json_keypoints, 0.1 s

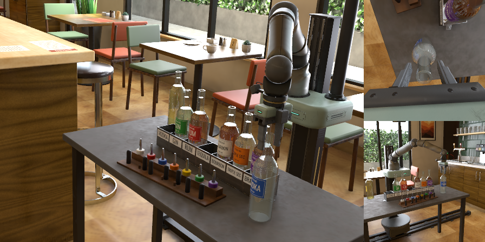R 599 381 248, 0 0 -100, -100 4 0, 54. Base. Camera 1641 1233 749, -60 -73 -32, -78 62 6
{"arm": {"points": [599.3, 381.3, 367.9, 636.3, 380.1, 247.9, 562.4, 382.7, 247.8]}, "base": [0.0, 0.0, 0.000]}

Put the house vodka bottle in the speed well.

{"arm": {"points": [599.4, 381.3, 367.9, 616.4, 380.8, 247.9, 582.4, 382.0, 247.9]}, "base": [0.0, -0.1, 0.000]}
